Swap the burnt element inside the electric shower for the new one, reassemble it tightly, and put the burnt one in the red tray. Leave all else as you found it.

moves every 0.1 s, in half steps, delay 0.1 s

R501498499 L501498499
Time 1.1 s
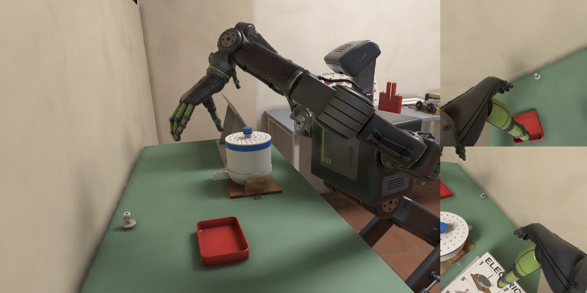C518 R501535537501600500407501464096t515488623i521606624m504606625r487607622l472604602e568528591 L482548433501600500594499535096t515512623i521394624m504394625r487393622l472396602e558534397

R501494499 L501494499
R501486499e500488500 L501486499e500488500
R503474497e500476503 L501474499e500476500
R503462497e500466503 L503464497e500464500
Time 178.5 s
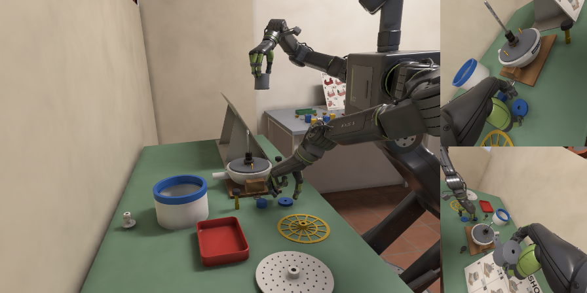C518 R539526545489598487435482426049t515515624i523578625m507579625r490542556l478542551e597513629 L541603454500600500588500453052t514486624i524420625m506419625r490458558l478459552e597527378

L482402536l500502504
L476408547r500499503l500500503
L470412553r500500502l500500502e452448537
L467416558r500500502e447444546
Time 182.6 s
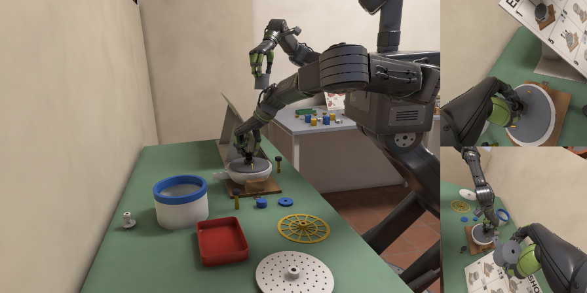C518 R539526546489598486435482426049t515515624i523578626m506579626r490542556l478542551e597514629 L518586493500600500588500453018t515472625i524439626m506439626r490460566l478461559e563514410

Lt502479493i498510496m500509495r500500497l501500498
Lt502475491i498512496m500511494
L503492497r500500497l501499497
L503464497t502476491i498513495m499512494r500500497
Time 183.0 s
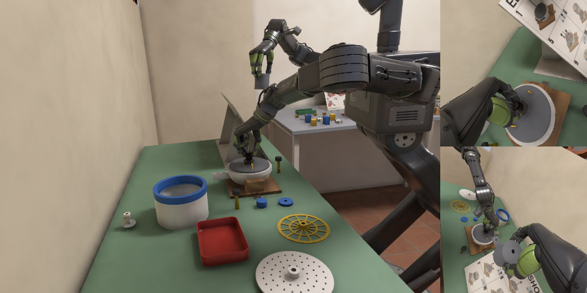C518 R539526546489598486435482426049t515515624i523578626m506579626r490542556l478542551e597514629 L518586492500600500588500452014t515469624i524440625m507440625r490460563l479460557e563514410

L503432500t502476491m499513494l500500498e513460496
L503414500t502475491r500500497l500500498e516452499
L503410500i497513495l500500498e517456498
L501410499t503474490r500499497l500499498e517460498
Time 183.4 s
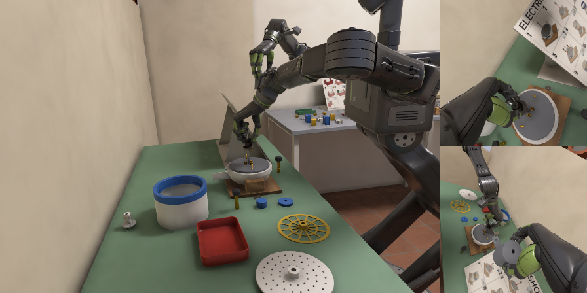C518 R539526546489598486435482426049t515515624i523578626m506579626r490542556l478542551e597514629 L518569493500600500588500453014t515469624i524440625m506440625r490460559l479460554e566505409

L502412496m499513494l500499498e519464496
L502426479t503473490i498514495m499514494r500499498l500499498e522474485
L502448458e528488468
L501490431e533512450
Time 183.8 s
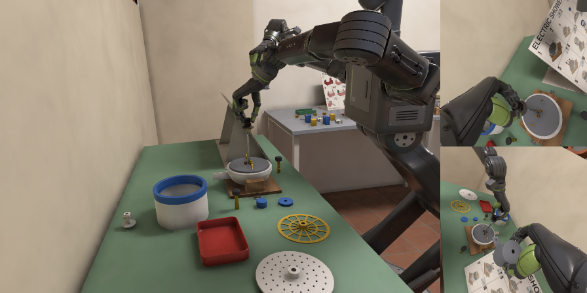C518 R539526546489598486435482426049t515515624i523578626m506579626r490542556l478542551e597513629 L518554488500600500588500453014t515469624i524440625m505440625r490459557l478459552e571499406

L502530411r499499499l500500499e538536435
L499548402e543544432
L499552402
L501552404
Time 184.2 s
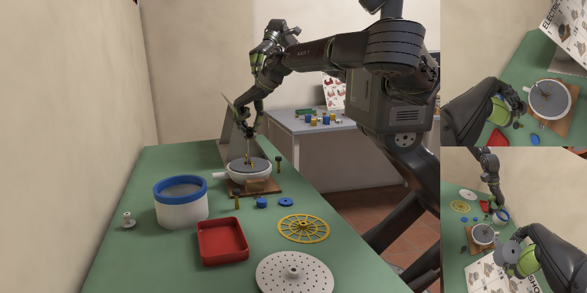C518 R539527546489598486435482426049t515515624i523578626m506579626r490542556l478542551e597514629 L518563468500600500588500453013t515469624i525441625m505440625r490458556l478459551e581508392

L500550407
L499554408
L500558412e548536463
L500564418e545530469
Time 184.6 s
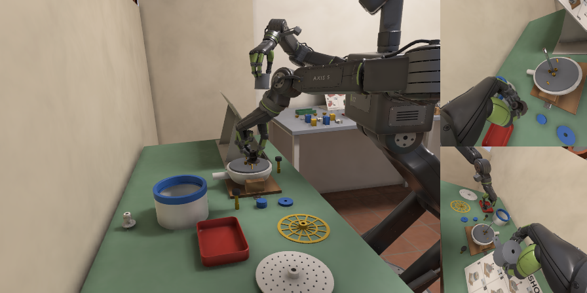C518 R539526546489598486435482426049t515515624i523578626m506579626r490542556l478542551e597514629 L518575448500600500588500452013t515469624i525441625m505440625r490458556l478459551e592518381

L500570426
R503498500 L499572441
Rt500523496 L502574455
L501566472
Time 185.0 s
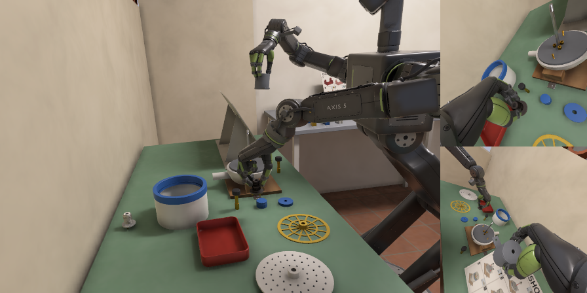C518 R539526545489598486435482426049t515515624i523578626m506579626r490542556l478542551e597514629 L518591434500600500588500452013t515469624i525441625m505440625r490458556l478459551e598525378

L501560483
L502550493
L503540497
L501528499
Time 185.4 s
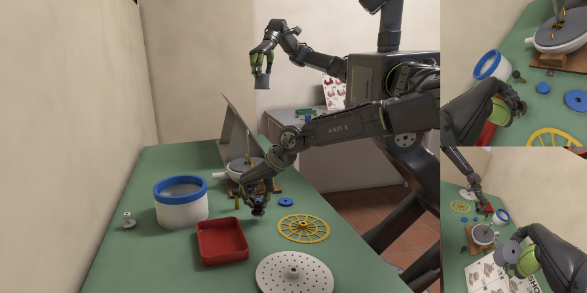C518 R539526545489598486435482426049t514515624i523578626m506579626r490542556l478542551e597513629 L518603432500600500588500452013t515469624i525441625m505440625r490458556l478459551e597528378

L503518500i496515494r500499499
L501506501
hold
hold
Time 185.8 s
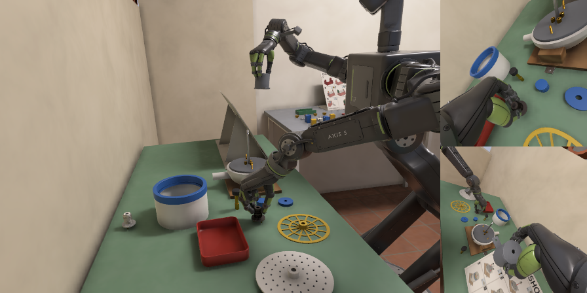C518 R540526546488598486435482426049t514515624i523578626m506579626r490542556l478542551e597513629 L518605432500600500588500452014t515469624i523441625m505441625r490457556l478459551e596529378

L503504500
Rt502523496m500488497
Lt503479493i498511496m500510495
L503502500t501493498i499504499m500503499
L503500500t500501500i500499500m500499500
Lt500503500i500497500m500497500
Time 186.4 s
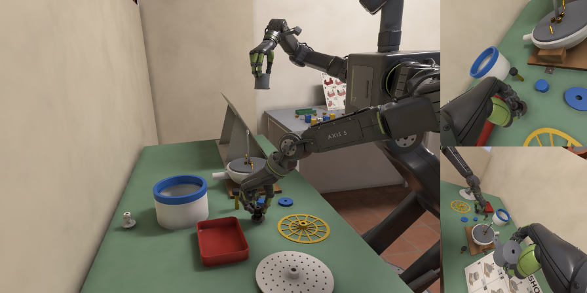C518 R540526546489598486435482426049t514515624i523578626m506579626r490542556l478542551e597514629 L518605432500600500588500452015t515470624i523440625m505440625r490457556l478459551e596529378

L501494499t500504500i500495500m500495500
L499470499500496500500t500508500i500489500m501489500r500502504l501501504e504488499
Rt503523496 L487442495500492500500t500506500r500501504l500501503e503476500
L461434487500480500500t500503500i501495500m501494500r500502507l501502506e486480508
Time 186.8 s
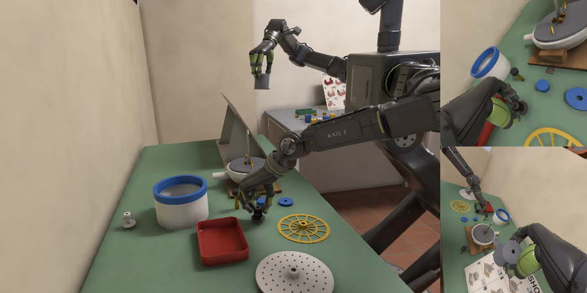C518 R539526545489598487435482426049t514515624i523578626m506579626r490542556l478542551e597514629 L517601431500600500589500454029t515477624i523432625m505432625r490458558l478459553e597526378

L436442478500470500500m501499500l500500503e471480516
L422450475500468500500t500499500r500500504l500500503
L416452472500468500500r500500502l500500502
L416452472500468500500r500500502
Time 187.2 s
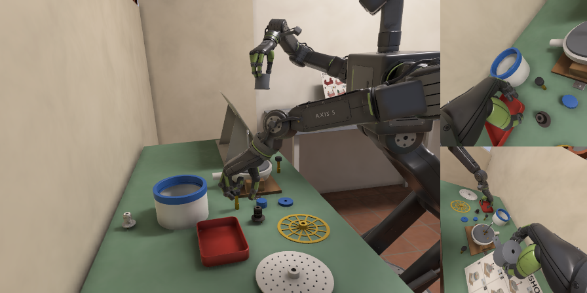C518 R539526546489598487435482426049t515515624i524578626m506579626r490542556l478542551e597514629 L502590426500600500597500474034t515478624i524429625m506429625r490459564l478460557e589522383

L418454470499468501500r500500502
L423460473499470501500r500500502l501500501
L432468476499470501500e452484542
L451488483499476501500e462488535
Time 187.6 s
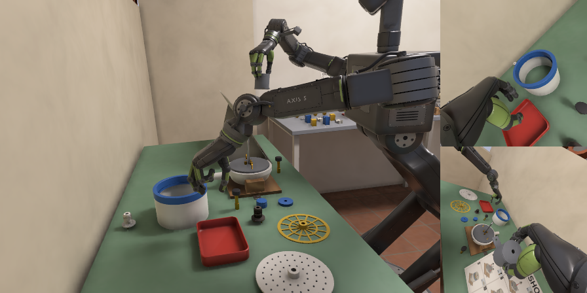C518 R539526545489598487435482426049t515515624i524578626m506579626r490542556l478542551e597513629 L484581420501600501600499497033t515477624i524429625m506429625r490459566l479460559e578519391

L472504491499484501500l500501501
L490508495
hold
hold
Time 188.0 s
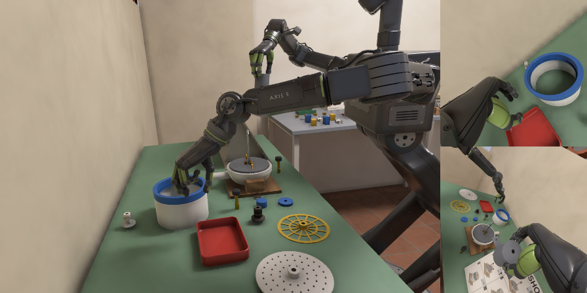C518 R539526546489598486435482426049t515515624i524578626m506579626r490542556l478542551e597513629 L479581418501600500600499507033t515477624i524429625m506429625r490459566l479461560e575519394

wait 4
L501496501
hold
hold
hold
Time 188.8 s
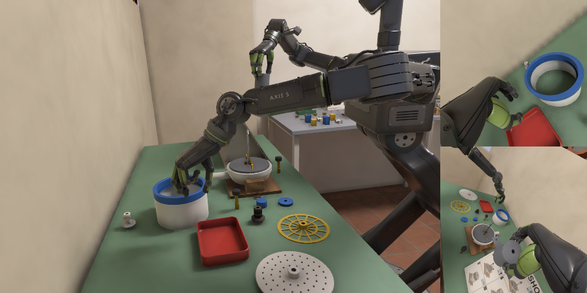C518 R539526546489598486435482426049t515515624i524578626m506579626r490542556l478542551e597513629 L479581418500600500600500507033t515477624i524429625m506429625r490459566l478461560e574518394

B503500498
B513502491
B527504481
B538505474
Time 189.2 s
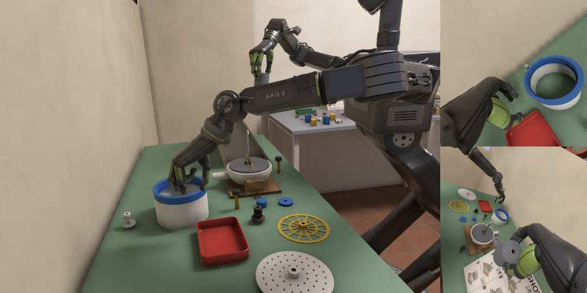C518 R537526548487598487433482428049t515515624i524578626m506579626r490542556l478542551e595513630 L472580422499600500600501504033t515477624i524429625m506429625r490459566l478461560e565519396

B543506471
B543506471
B538505473
B527504481
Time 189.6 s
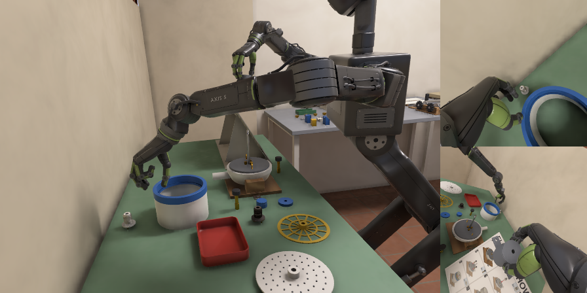C518 R519527555488599488427483434049t515515624i524578626m506579626r490542556l478542551e588513632 L444582436501600500600499496033t515477624i524429625m506429625r490459566l478461560e538519401

B514502491
L513490499
hold
hold
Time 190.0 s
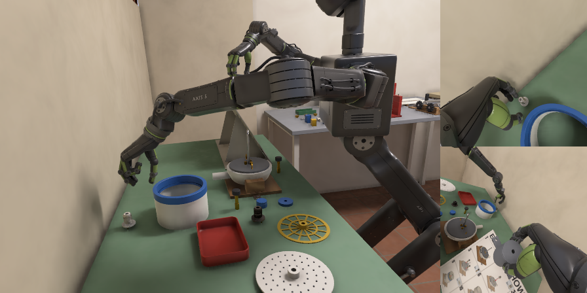C518 R519526557486598488426482435049t515515624i524578626m506579626r490542556l478542551e587513632 L442581438500600500600500494033t515477624i524429625m506429625r490459566l478461560e534518401

hold
hold
hold
hold
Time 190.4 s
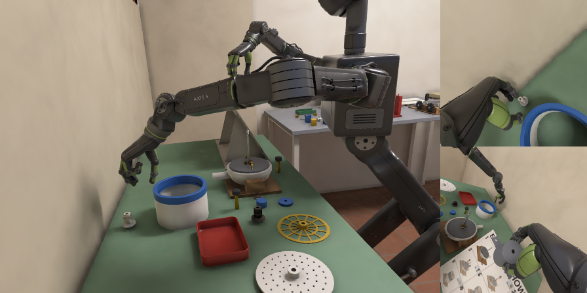C518 R517527557487598488426482435049t515515624i524578626m506579626r490542556l478542551e586513632 L441582439501600500600499494033t515477624i524429625m506429625r490459566l478461560e533519402

hold
hold
Rt501523495i499489498 L486492497
L465492495
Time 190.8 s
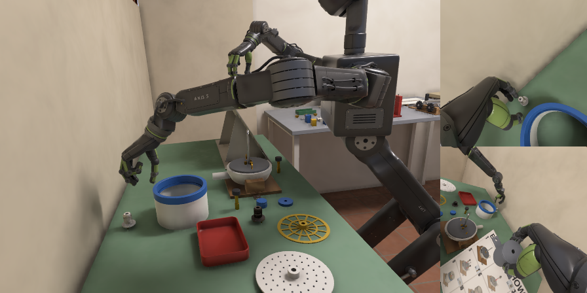C518 R518526557487598488426482435049t515515624i524578626m506579626r490542556l478542551e587513632 L440581438500600500600500494033t515477624i524429625m506429625r490459566l478461560e532519403

L458502493
L459516491
L466520490
L475520493
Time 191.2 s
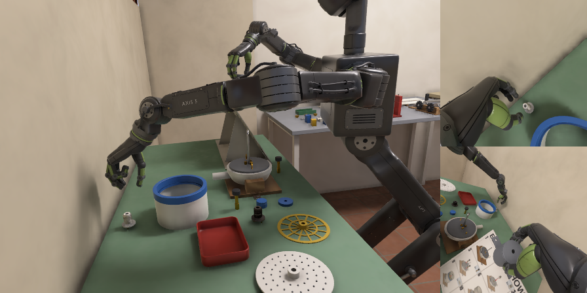C518 R518526557487598488426482435048t515515624i524578625m506579626r490542556l478542551e586513632 L431584436501600500600499494033t515477624i524429625m506429625r490459566l478461560e527523410

L482518495
L489516497
L496514498
L499508501
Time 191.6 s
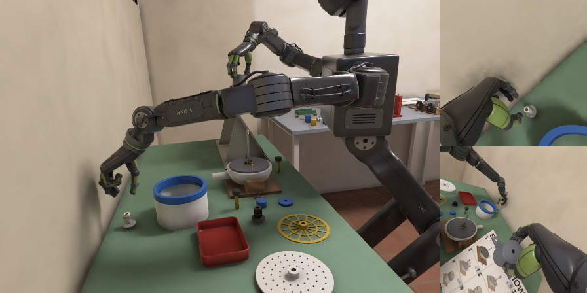C518 R518526557487598488426482435048t515515624i524578625m506579626r490542556l478542551e587513632 L427588436501600500600499494033t515477624i524429625m506429625r490459566l478461560e524526414

L501504499
hold
hold
hold
L501520499
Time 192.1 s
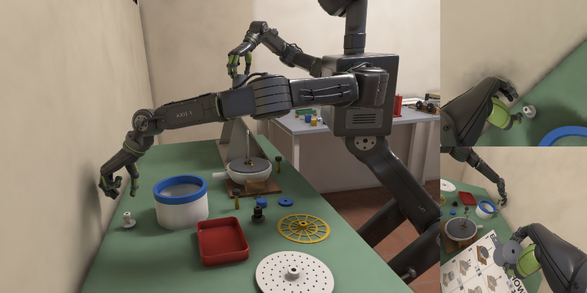C518 R518526557487598488426482435048t515515624i524578625m506579626r490542556l478542551e587513632 L427589436500600500600500494033t515477624i524429625m506429625r490459566l478461560e524527414

L501546499
L501554499
L501546499500498503500
L503538500e497514508
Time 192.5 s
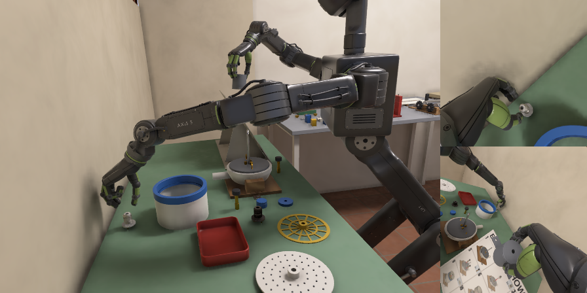C518 R518526557487598488426482435048t515515624i524578625m506579626r490542556l478542551e587513632 L427598435500600500600500494033t515477624i524429625m506429625r490459566l478461560e524532415

L504530502500500500500
L501518501
L503512500
L503506500
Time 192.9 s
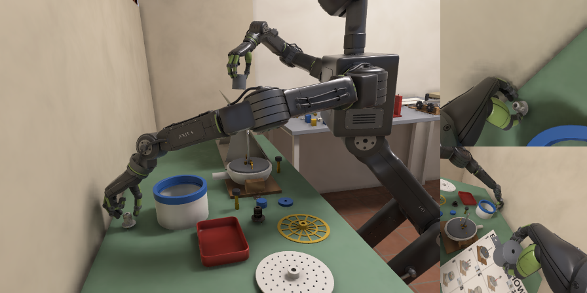C518 R518526557487598488426482435048t515515624i524578625m506579626r490542556l478542551e587513632 L427605435500600500600500495033t515477624i524429625m506429625r490459566l478461560e523535417

hold
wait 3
Lt500495500i500505500m500505500
hold
Li500505500m500505500
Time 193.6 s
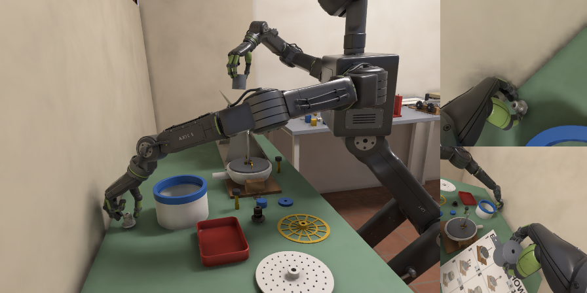C518 R518526557487598488426482435048t515515624i524578625m506579626r490542556l478542551e587513632 L427605435500600500600500495029t515475624i524432625m506432625r490459566l478461560e523535417

Lt500496500i500505500m500505500
Lt500496500i500505500m500505500
Lt500496500i500505500m500505500
Lt500501500i500506500m500505500
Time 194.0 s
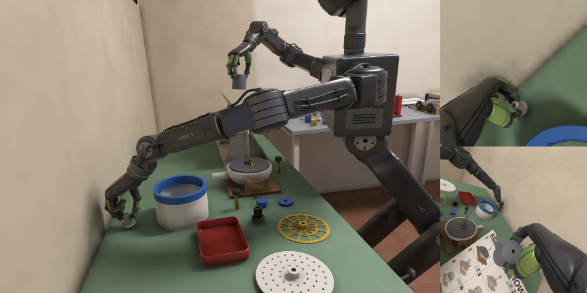C518 R518526557487598488426482435048t515515624i524578625m506579626r490542556l478542551e587513632 L427605435500600500600500495019t515471624i524437626m506437626r490459566l478461560e523535417

Lt500494499i499503499m500503499r500500499l500500499
Lt501483494i498507497m500507496r500500497l501499498
Lt503471489i498510495m499510494l501500497
L503480500t503471489i498512495m499511494r500500497l501499497
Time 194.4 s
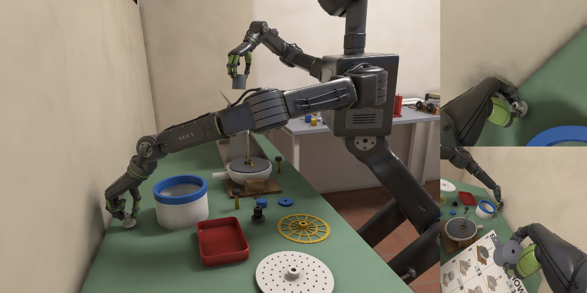C518 R518526557487598488426482435048t515515624i524578625m506579626r490542556l478542551e587513632 L427605435500600500600500495015t515470624i524439625m506439625r490459565l479461559e523535417

L504450502500504500500i498514495m499513494r500500497
L511424509500508500500t502474490r500500497l501500498
L522410518500510500500i497514495r500500497l500500498
L533410532500512500500r500500497l500500498e517450474
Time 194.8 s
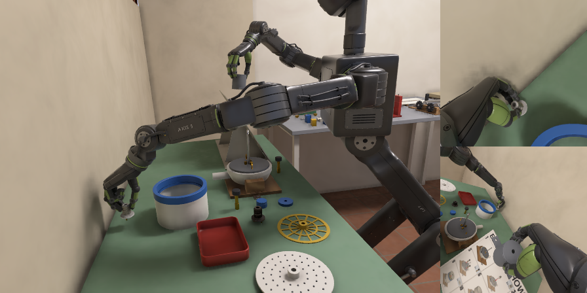C518 R518526557487598488426482435048t515515624i524578625m506579626r490542556l478542551e587513632 L428594437500600500600500491014t516468624i525439625m505439625r490460561l479461556e525528412

L544416544500516500500e519448474
L552430553500516500500r500499497l500499498e521456475
L559438560501516499500e519464479
L561448566501516499500e516470485
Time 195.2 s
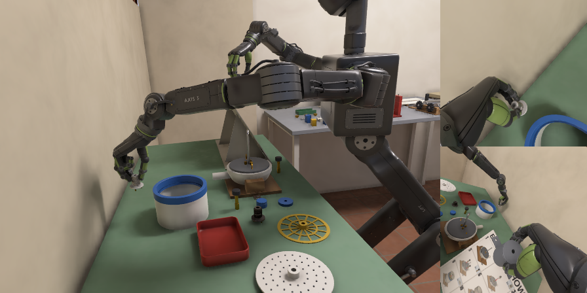C518 R518526557487598488426482435048t515515624i524578625m506579626r490542556l478542551e587513632 L438577447499600500598501480014t515468624i524439625m505439625r490459558l479460553e530517406

L563454567500514500500r500499499l500499498e515472489
L564458569500512500500e512472495
L567462569500512497500
L567460569500514497500r499499499
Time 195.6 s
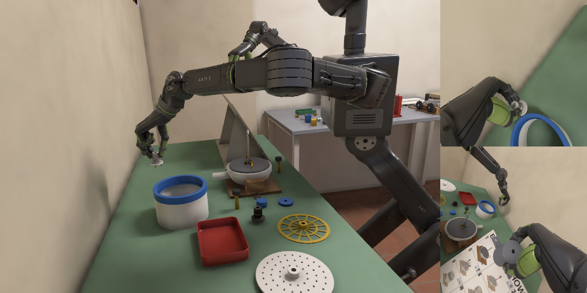C518 R518526557487598488426482435048t515515624i524578625m506579626r490542556l478542551e586514632 L451568462499600500595501470014t515468624i524439625m505439625r490458557l478459551e533511404

L565460570501514499500
L565460570501514499500
L565460570500514500500e498472515
L565462570500514500500e498466521
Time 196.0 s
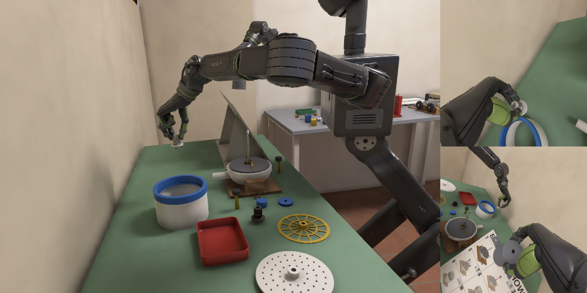C518 R518526557487598488426482435048t515515624i524578625m506579626r490542556l478542551e586513632 L465559477500600500592500460014t515468624i524439625m505439625r490457556l478459551e534506406

L565462570500514500500
L566462567500512497500
L566460567501512499500
L564462566500514500500
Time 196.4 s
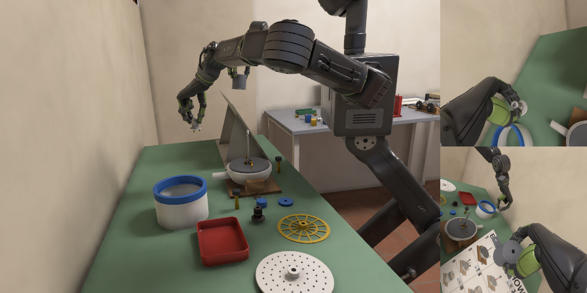C518 R518526557487598488426482435048t515515624i524578625m506579626r490542556l478542551e586513632 L479551493500600500587500452014t515468624i524439625m505439625r490457556l478459551e533500411

L561468563500514500500e496470534
L549482550500512500500
L533502532500508500500
L516508515501504499500t501474490
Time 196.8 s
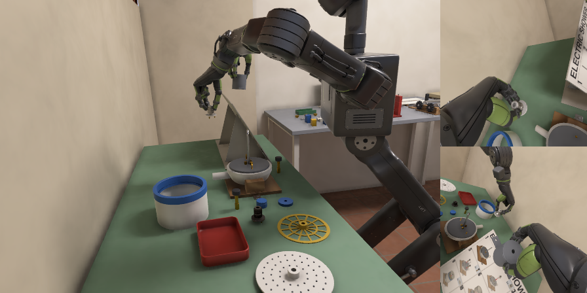C518 R518526557487598488426482435048t515515624i524578625m506579626r490542556l478542551e586513632 L490546505499600499582500443014t515468624i524439625m505439625r490457556l478459551e532495417

L506504503501502499500
hold
hold
hold
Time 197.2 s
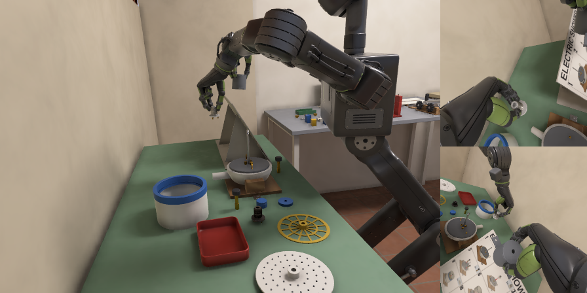C518 R518526557487598488426482435048t515515624i524578625m506579626r490542556l478542551e586513632 L491547507500600500582500442014t515468624i524439625m505439625r490457556l478459551e532496417

hold
L503498497
L502498496
L502498496
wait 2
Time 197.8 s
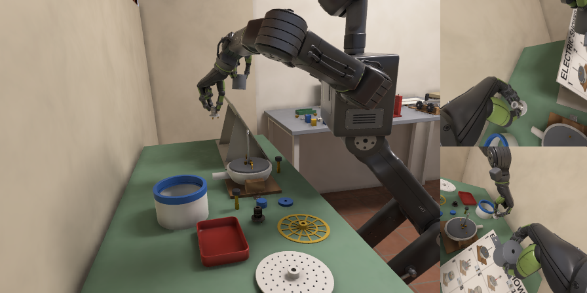C518 R518526557487598488426482435048t515515624i524578625m506579626r490542556l478542551e586513632 L491547506500600500582500442014t515468624i524439625m505439625r490457556l478459551e532496417

B499500501
B491499506
B476496516
B462493525
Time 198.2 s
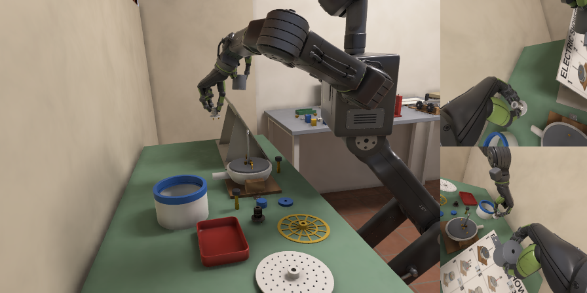C518 R519527555488599488427483434048t515515624i524578625m506579626r490542556l478542551e588513632 L494548504501600500583499444014t515468624i524439625m505439625r490457556l478459551e539496415

B454492530
B453493530
B460494525
B475496516
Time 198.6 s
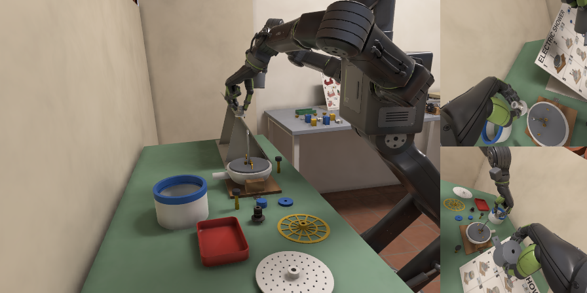C518 R540525547487598487434482427048t515515624i524578625m506579626r490542556l478542551e597513629 L518546493499600500587501452014t515468624i524439625m505439625r490457556l478459551e566496409

hold
hold
hold
hold
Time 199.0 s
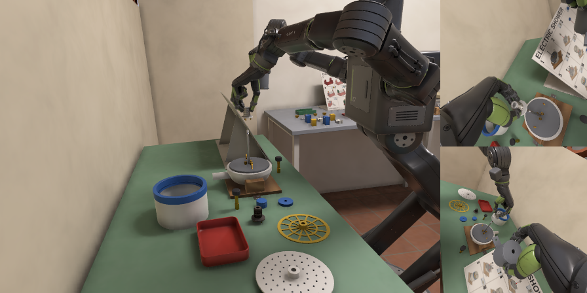C518 R537527546489598487434483427048t515515624i524578625m506579626r490542556l478542551e597514629 L517548493500600500588500453014t515468624i524439625m505439625r490457556l478459551e569496409

hold
hold
hold
hold
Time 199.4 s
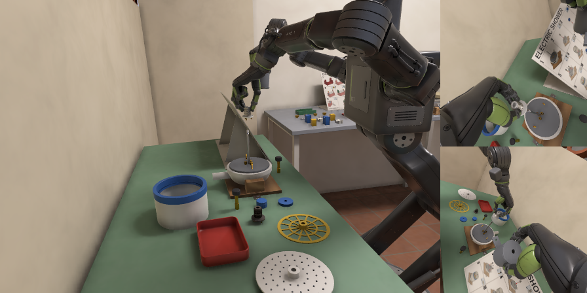C518 R540526546488598487434482427048t515515624i524578625m506579626r490542556l478542551e598513629 L519547493499600500588501453014t515468624i524439625m505439625r490457556l478459551e569496409

hold
hold
R507532496 L506512497
R512566495 L507526496
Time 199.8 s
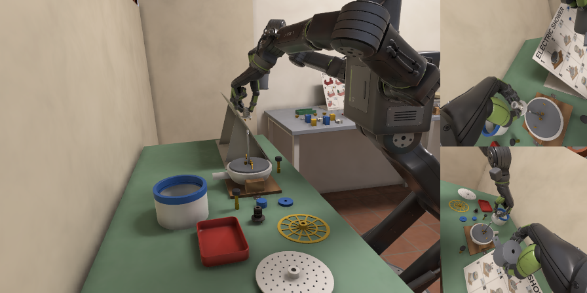C518 R539529546488598487434482427048t515515624i524578625m506579626r490542556l478542551e598515630 L518549493500600500588500453014t515468624i524439625m505439625r490457556l478459551e569496409

R512586492 L503528497
R509590492 L501518499
R509588492500498500500 L501510499
R509578495
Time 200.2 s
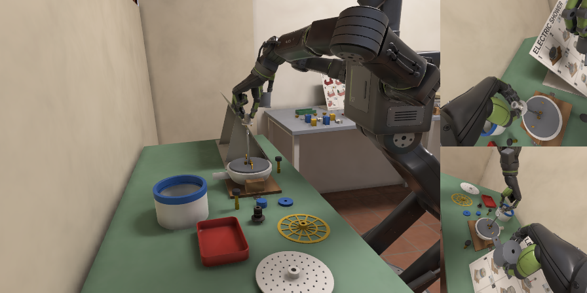C518 R541549545489598486435482426048t515515624i524578625m506579626r490542556l478542551e601522632 L518553492500600500588500453014t515468624i524439625m505439625r490457556l478459551e568498408

R509566495e508514503
R507558493503500500500
R506546495
R506540495
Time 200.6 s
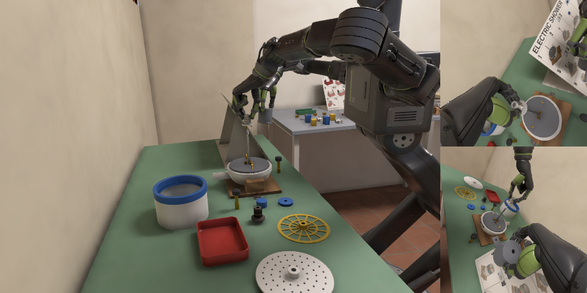C518 R542562544489599487435483426048t515515624i524578625m506579626r490542556l478542551e602526633 L518553492500600500588500453014t515468624i524439625m505439625r490457556l478459551e568498408

R503530497
R503518497
R504508499
hold
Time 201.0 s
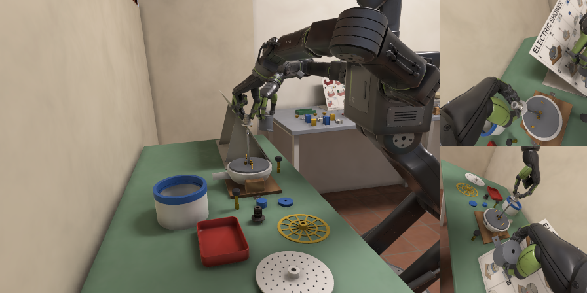C518 R542568544489599487435483426048t515515624i524578625m506579626r490542556l478542551e602527633 L518553492500600500588500453014t515468624i524439625m505439625r490457556l478459551e568498408

hold
hold
L501498499500528500500
L503500497500554500500
L502500496500562500500e498532480
